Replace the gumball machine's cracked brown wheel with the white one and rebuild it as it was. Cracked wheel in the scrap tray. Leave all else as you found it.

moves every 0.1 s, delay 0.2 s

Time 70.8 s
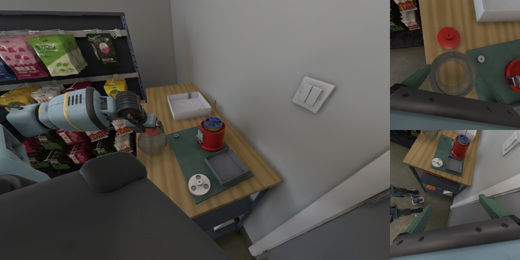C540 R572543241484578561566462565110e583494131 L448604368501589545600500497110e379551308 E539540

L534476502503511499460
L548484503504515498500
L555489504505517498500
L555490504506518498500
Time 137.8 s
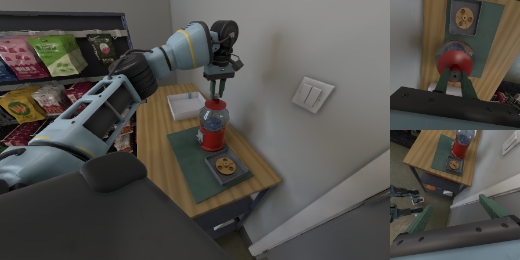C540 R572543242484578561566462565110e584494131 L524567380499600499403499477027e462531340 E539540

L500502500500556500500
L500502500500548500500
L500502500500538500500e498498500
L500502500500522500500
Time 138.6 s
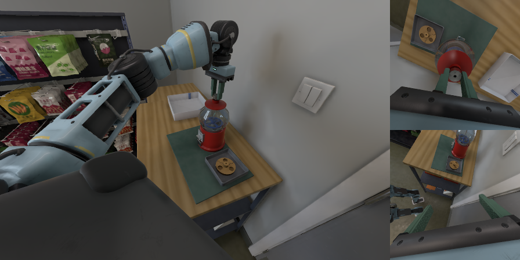C540 R572543241484578561566462565110e584494131 L524567380500600500442500582027e461531340 E539540

L500502500500470500500
L500502500500457499500
L500500500500449499500
L500499500500444499500
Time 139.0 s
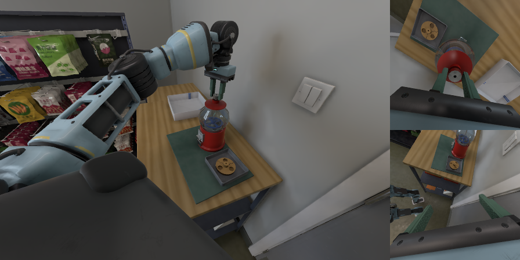C540 R572543241484578561566462565110e584494131 L524567379499600500427500568037e461531340 E539540

L500500500500443500500
L500500500500443500500
L500500500500444499500
L500500500500444499500
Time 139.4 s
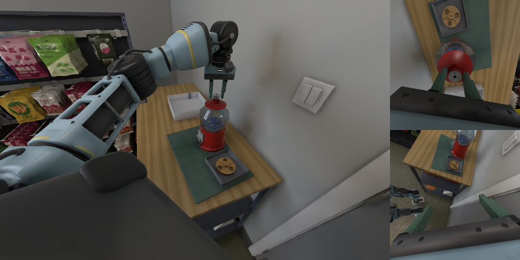C540 R572543241484578561566462565110e584494131 L524567380500600500400500496037e461531340 E539540

L500500500500444499500
L500500500500444500500e500496499
L500500500499444500500
L501500500500443499500
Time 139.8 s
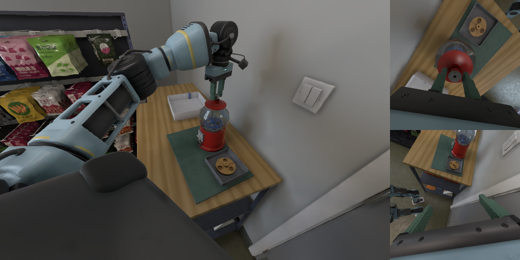C540 R572543241484578561566462565110e584494131 L524567379500600500436500423037e461531340 E539540

L500501500500443499500
L499500500500444500500
L500500500500443500500
L501500500500443499500
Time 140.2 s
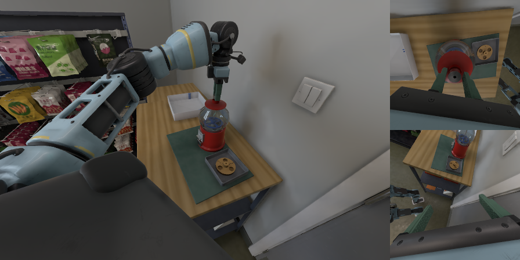C540 R572543242484578561566462565110e584494131 L524567380500600500514500401037e461530340 E539540

L500500500500444499500
L499500500500444500500
L500500500500443500500e501495499
L500500500500444499500
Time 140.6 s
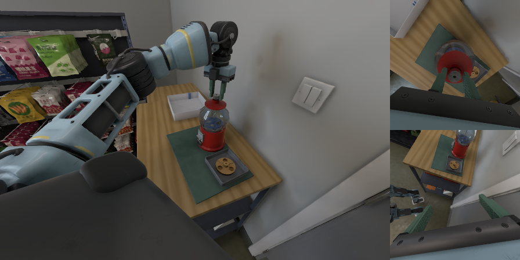C540 R572543242484578561566462565110e584494131 L524567380500600500583500444037e461530340 E539540

L500500500500443499500
L500501500499444500500
L500500500499444500500
L500500500500443499500
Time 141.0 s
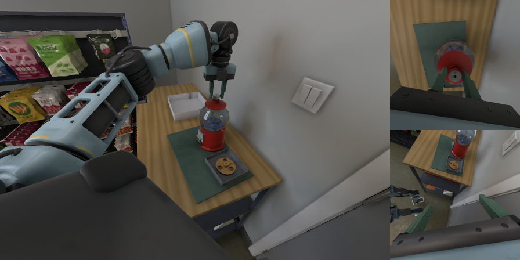C540 R572544242484578561566462565110e584493131 L524567380500600501597500524037e460529340 E539540

L500500500500443499500
L500500500500444500500
L500499500500446500500
L500500500500453500500
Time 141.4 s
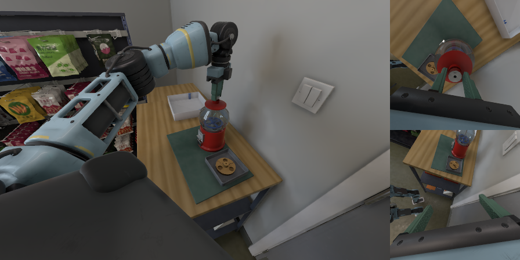C540 R572543242484578561566462565110e584493131 L524567380500600500547500589037e460529340 E539540

L500500500500465500463
L500500500500493500500
L500500500500521500500
L500500500500541500500
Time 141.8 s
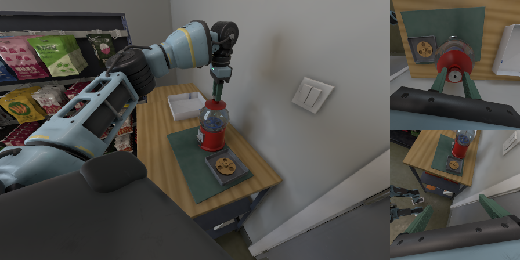C540 R572543242484578561566462565110e584493131 L524567380500600500480500598034e461529340 E539540

L500500500500552500500e499498500
L500500500500556500500
L500500500500556501500
L500500500500556501500
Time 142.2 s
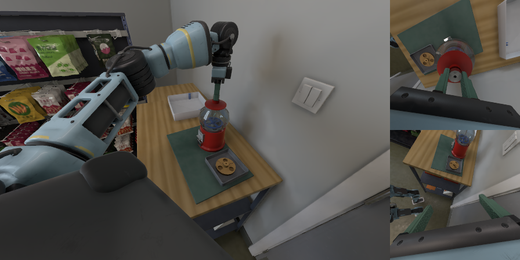C540 R572543242484578561566462565110e584493131 L524567380500600500531500595027e460529340 E539540

L500500500500556501500
L500500500501556501500
L500500500501557501500
L500500500501557501500
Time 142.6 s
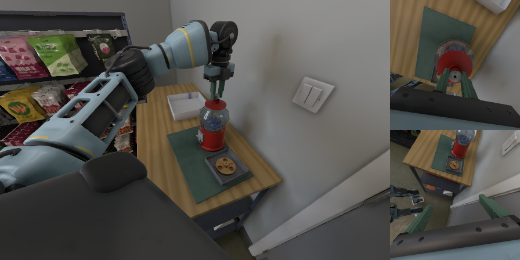C540 R572543241484578561566462565110e584494131 L524567379501600500591500541027e460529340 E539540

L500500500501557501500
L500500501501556501500
L500500500501556501500
L500500500501556501500
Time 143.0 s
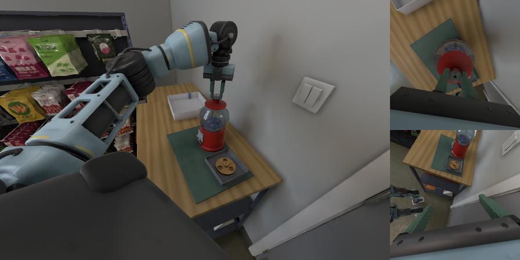C540 R572543241484578561566462565110e584494131 L524567379501600499591499460027e461530340 E539540

L500500500502556501500
L500500500502557500500
L500500500501557500500e500498500
L501500500501556500500
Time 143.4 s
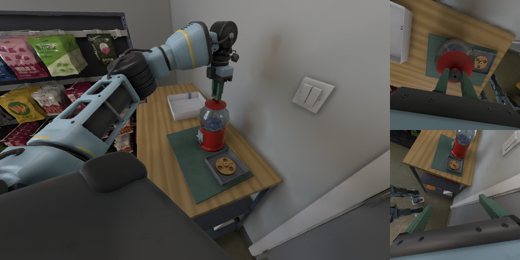C540 R572543241484578561566462565110e584494131 L524567379500600499532499405027e461531340 E539540

L501500500502556500500
L500500500502556500500
L500500500501557500500
L500500500501556500500
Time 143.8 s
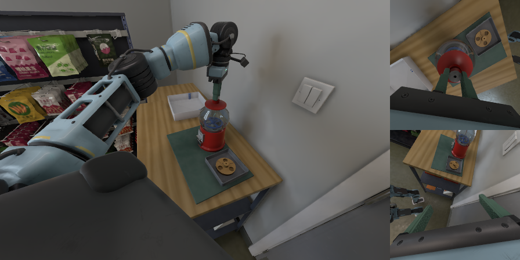C540 R572543242484578561566462565110e584493131 L524567379500600499451499413027e461531340 E539540

L500500500501557500500
L500500500501556500500
L500500500501556499500
L500500500501557499500
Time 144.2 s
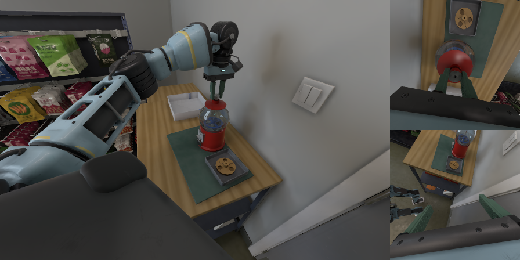C540 R572543242484578561566462565110e584493131 L524567380499600499402499479027e462531340 E539540

L500500500501555500500
L500500500501547499500
L500500500501538499500
L500500500501521500500
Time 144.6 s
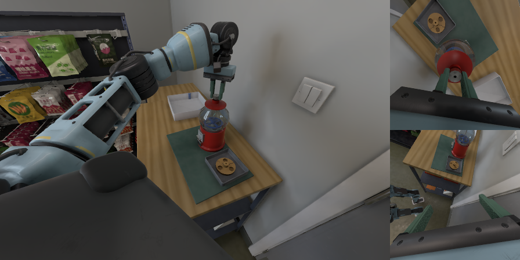C540 R572543242484578561566462565110e584493131 L524568380499600499418500557027e462532340 E539540

L500500500500507500500
L500500500500501499500
hold
hold
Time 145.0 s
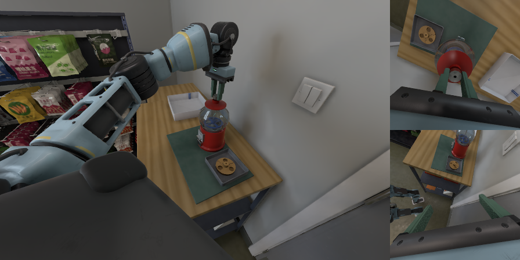C540 R572543242484578561566462565110e584493131 L524568380499600500443500582027e462532340 E539540

L500500500500486499510
L500500500500470499500
L500500500500456499500e499496500
L500500500500448500500
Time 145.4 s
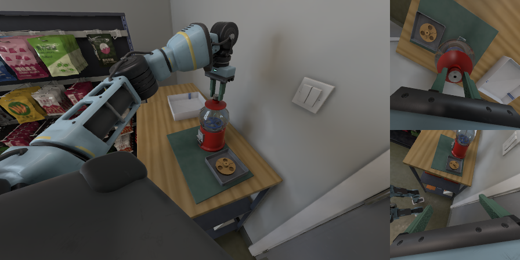C540 R572543242484578561566462565110e584493131 L524568380500600500432500573037e461532341 E539540

L500499500500444500500
L500501500500444499500
L500500500500444499500
L500500500500444499500
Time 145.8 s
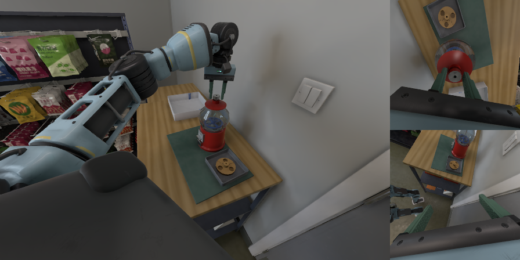C540 R573544242484578561566462565110e584493131 L524568380499600500400499506037e461531340 E539540

L500500500500443500500
L500500500500443500500
L501500500500444499500
L500500500500444499500
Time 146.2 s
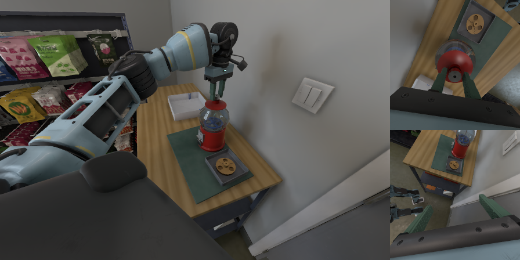C540 R573544242484578561566462565110e584493131 L524568380500600500429500430037e461531341 E539540

L500500500500443500500e500495499
L500500500500443500500
L500499500500444499500
L500500500500444499500
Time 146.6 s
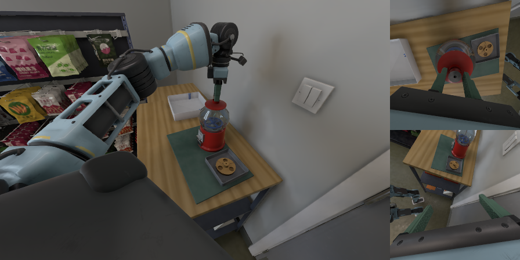C540 R572544242484578561566462565110e584493131 L524568380500600500505500400037e461531340 E539540

L500500500500444499500
L500500500500444500500
L500500501500443500500
L500500500500443499500
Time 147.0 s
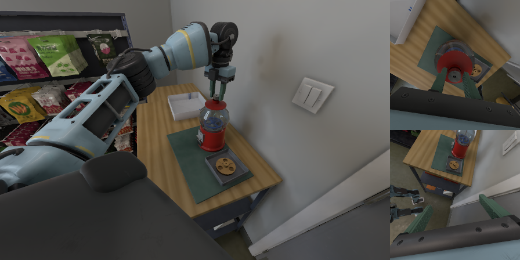C540 R572544242484578561566462565110e584493131 L524568380500600500577500436037e461530340 E539540

L500500500500444499500
L500500500499444499500
L500500500499444500500
L500500500500444500500e500495499
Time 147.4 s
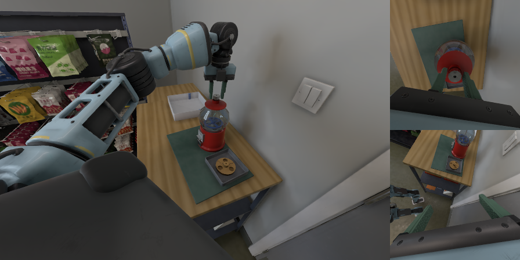C540 R572544242484578561566462565110e584493131 L524568380500600500599500514037e460530340 E539540

L500500500500444500500
L500500500500443499500
L500499500500443499500
L500500500500445500500
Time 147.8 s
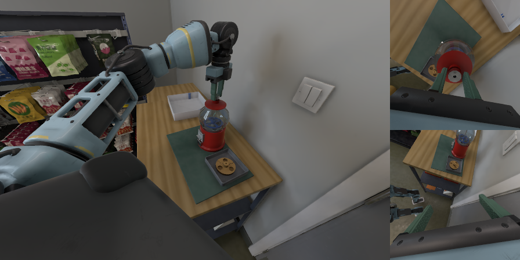C540 R572543242484578561566462565110e584493131 L524567380500600500556500583037e460529340 E539540

L500500500499452500500
L500500500499465500463
L500500500500494500500
L500501499500521500500
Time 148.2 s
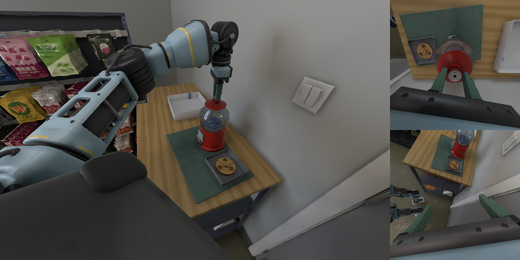C540 R572543242484578561566462565110e584494131 L524567380500600500485500599037e461528340 E539540

L500501500500542500500
L500501500500552500500
L500501500501556500500
L500501500501556500500
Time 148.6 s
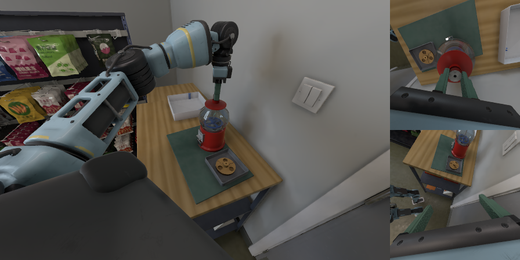C540 R572543242484578561566462565110e584494131 L524567380500600500521500598028e461529340 E539540

L500501501501556501500
L500501501501557501500
L500501501501556500500
L500501501501556500500
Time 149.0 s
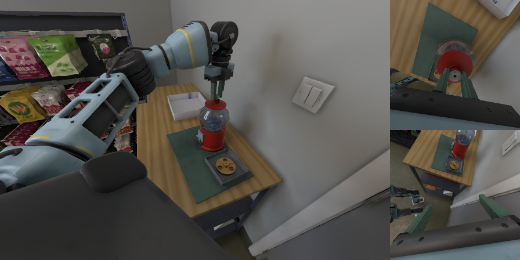C540 R572543242484578561566462565110e584494131 L524567379500600500586500550028e461530340 E539540

L500501501501556501500e499497499
L500501501501557500500
L500501501501557500500
L501501501501557500500
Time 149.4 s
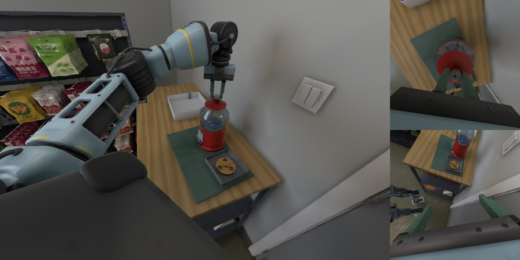C540 R572543242484578561566462565110e584494131 L524567379500600499595499470028e461530340 E539540

L501501501501556500500
L501501501501556500500
L501501501501557500500
L501501501501557500500
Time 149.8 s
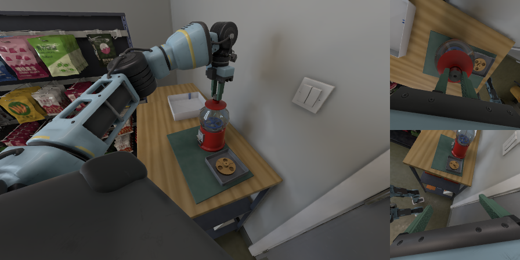C540 R572543242484578561566462565110e584494131 L524567380500600499542499409028e461530340 E539540

L501501500501556500500
L501501500501556500500
L501501500501557500500
L501501500501557500500
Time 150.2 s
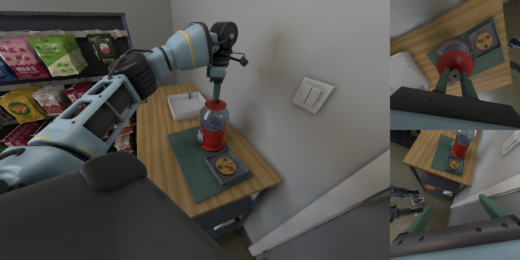C540 R572543242484578561566462565110e584493131 L524567380500600499460499408028e461531340 E539540

L501501500501556500500
L501501500501556499500
L501501500501556499500
L501501500501557500500
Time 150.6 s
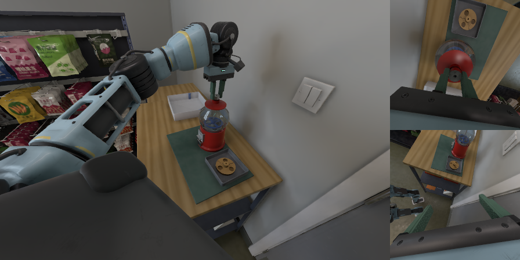C540 R572543242484578561566462565110e584494131 L524567380499600499405499468028e462531340 E539540

L500501500501557500500
L500501500501555500500
L500501500500547500500
L500501500500537500500
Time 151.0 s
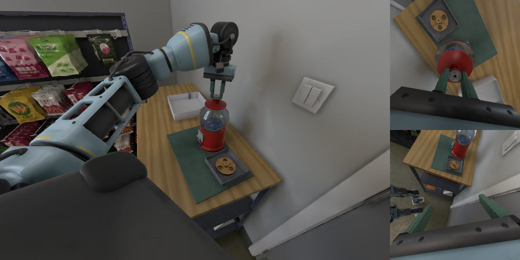C540 R572543242484578561566462565110e584494131 L524568380499600500413500549028e462532340 E539540

L500500500500521500500
L500500500500508500500
hold
hold
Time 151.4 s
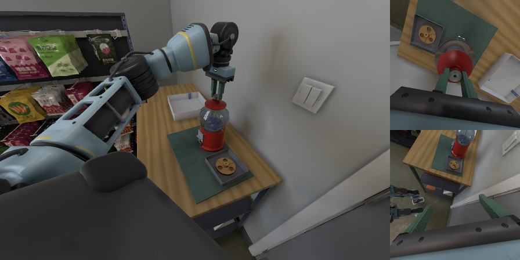C540 R572543242484578561566462565110e584493131 L524568380499600500443500582028e462532341 E539540

L500500500500485499510e498496500
L500500500500469499500
L500500500500457499500
L500501500500449500500
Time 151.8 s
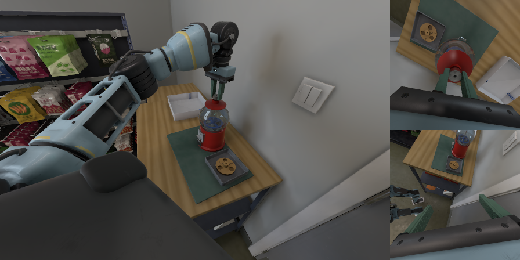C540 R572543242484578561566462565110e584494131 L524568380500600500432500573035e461532340 E539540

L500501500500445500500
L500500500500443500500
L500500500500444499500
L500500500500444499500
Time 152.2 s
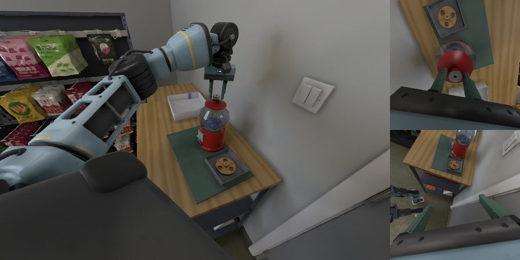C540 R572543242484578561566462565110e584494131 L524568380499600500400499506038e461531340 E539540

L500500500500444499500
L500500500500443500500
L500500500500444500500
L500500500500444499500e499495500
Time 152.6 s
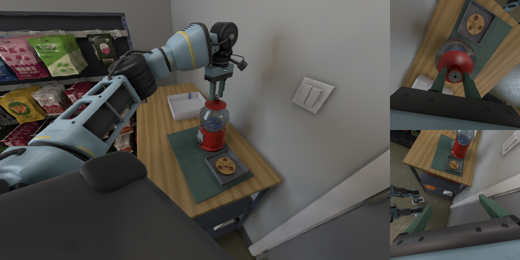C540 R572543242484578561566462565110e584493131 L524568380500600500429500430038e461531340 E539540

L500500500500444499500
L500500500500443499500
L500500500500443500500
L500500500500444500500
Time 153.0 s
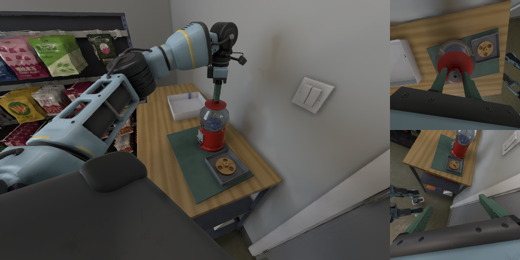C540 R572543242484578561566462565110e584494131 L524568380500600500504500400038e461530340 E539540

L500500500500443499500
L500500500500444499500
L500500500499444499500
L500500500499443500500
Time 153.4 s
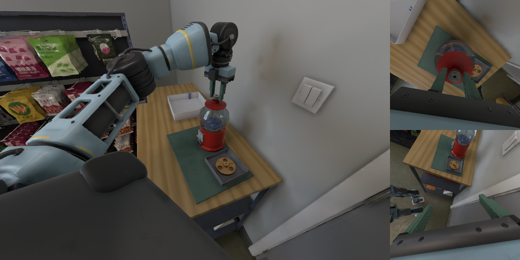C540 R572543242484578561566462565110e584493131 L524568380500600500577500436038e461530340 E539540

L500500500500444500500
L500500500500444500500
L500500500500444500500
L500500500500443500500
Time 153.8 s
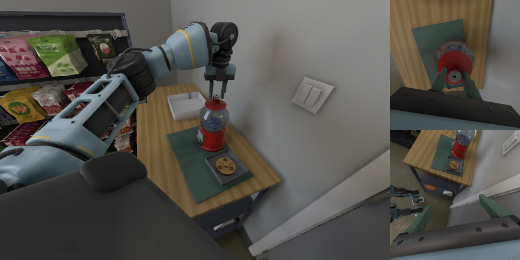C540 R572543242484578561566462565110e584493131 L524568380500600500599500514038e461530340 E539540

L500500500500444499500e499496500
L500500500500443499500
L500500500500443499500
L500499500500445500500
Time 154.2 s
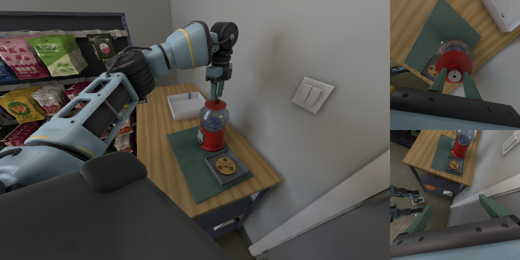C540 R572543241484578561566462565110e584493131 L524568380500600500556500583038e460529340 E539540

L500500500499453500500
L500500500500465500462
L500501500500493500500
L500500500500521500500
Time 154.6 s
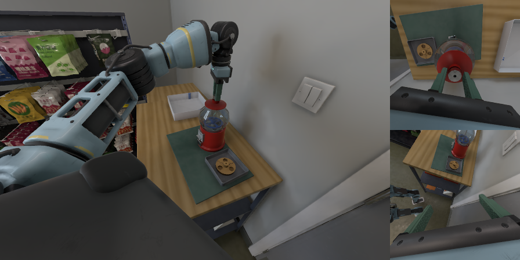C540 R572543241484578561566462565110e584494131 L524567380500600500485500599038e461528340 E539540

L499500500500541500500
L499500500500552500500
L500501500500556501500
L500501500500557501500
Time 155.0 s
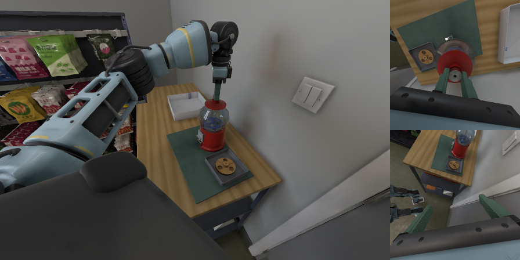C540 R572543241484578561566462565110e583494131 L524567379500600500521500598028e460529340 E539540

L500500501500556501500
L500500501500556501500e501498499
L500500501501556501500
L500500501501556501500
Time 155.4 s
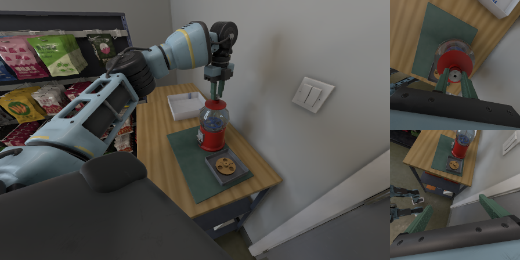C540 R572543241484578561566462565110e584494131 L524567379501600500586500550028e460530340 E539540

L500500501501556501500
L500500501501557501500
L500500501502557501500
L501500501502556501500
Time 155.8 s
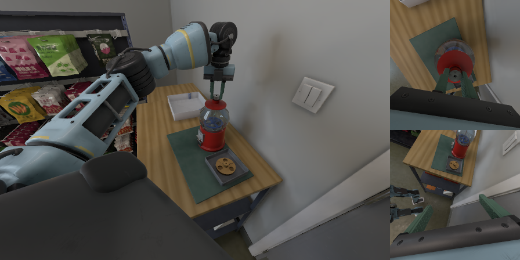C540 R572543242484578561566462565110e584494131 L524568379501600499595499470028e460530340 E539540

L501500501502556501500
L501500501502557501500
L501500501502557500500
L501500501502557500500
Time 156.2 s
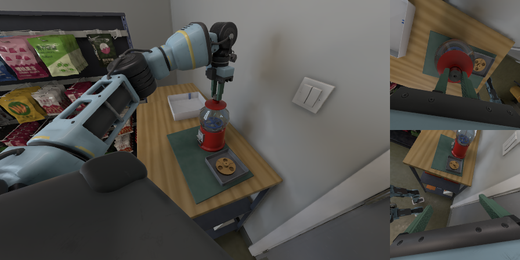C540 R572543242484578561566462565110e584494131 L524568379500600499542499409028e461531340 E539540

L501500500502556500500
L501500500502556500500
L501500500502557500500
L501500500502557500500
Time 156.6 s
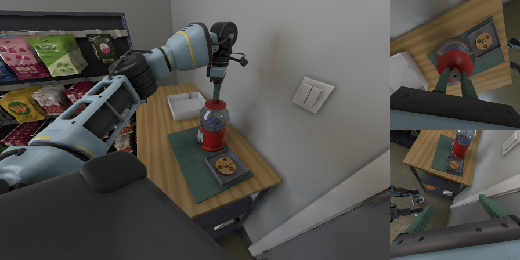C540 R572543242484578561566462565110e584493131 L524568379500600498461498408028e461531340 E539540

L501500500501556499500e498497500
L501500500501557499500
L501500500501556499500
L501500500501557499500
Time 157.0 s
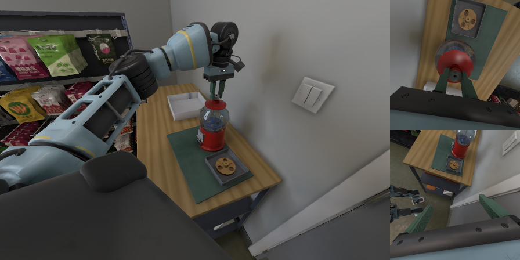C540 R572543242484578561566462565110e584494131 L524568380499600499405499468028e462531340 E539540

L500500499501556499500
L500500499501555499500
L500500500500547499500
L500500500500537500500
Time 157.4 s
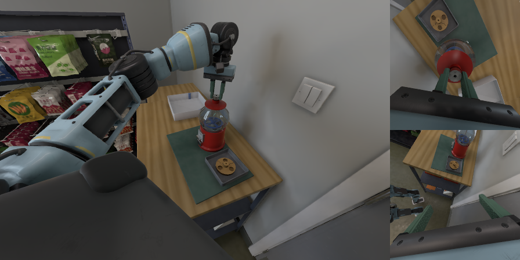C540 R572543242484578561566462565110e584493131 L524568380499600500413499549028e461531340 E539540

L500500500500521500500
L500500500500507499500
hold
L500500500500500500500
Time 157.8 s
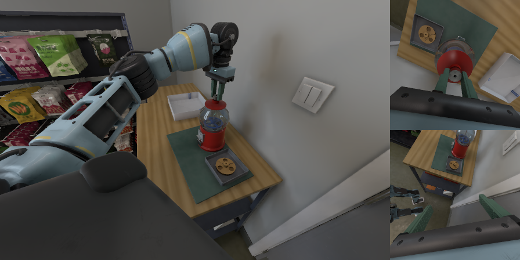C540 R572543242484578561566462565110e584493131 L524568380499600500442500582028e462532340 E539540

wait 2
L499500500500486499510
L499500500500470499500
L500500500500457500500
L500500500500448500500
